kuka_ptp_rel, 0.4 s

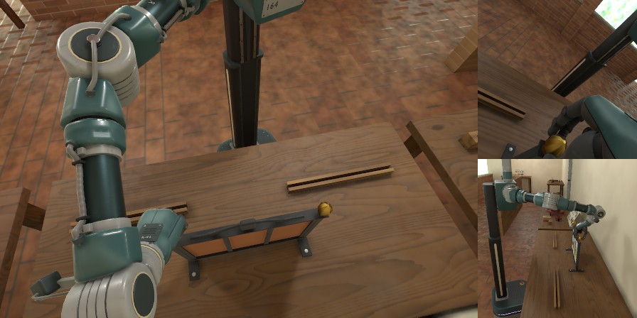R joints 93 55 -110 44 113 -115 -164, 473 -492 278, -1 0 -100, -89 46 1, 22, tips 15 28 124, 24 64 125, 6 66 125, -10 40 65, -21 39 59. Torso joints 791. Base. Camera 639 -394 775, -45 21 -87, 47 88 -3

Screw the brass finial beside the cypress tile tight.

PTP_REL {A1 -2.40, A2 6.80, A3 5.51, A4 1.09, A5 12.56, A6 8.82, A7 30.43}
GRIP(6.3)
SET_thumb({thumb_x -0.3, thumb_y 0.9, thumb_z 0.5})
SET_index({index_x 0.0, index_y -1.2, index_z 0.2})
SET_middle({middle_x 0.1, middle_y -1.0, middle_z 0.0})
SET_ring({ring_x 0.0, ring_y 0.0, ring_z -2.7})
SET_little({little_x 1.0, little_y 1.1, little_z -3.2})
SET_torso({t1 2.5})
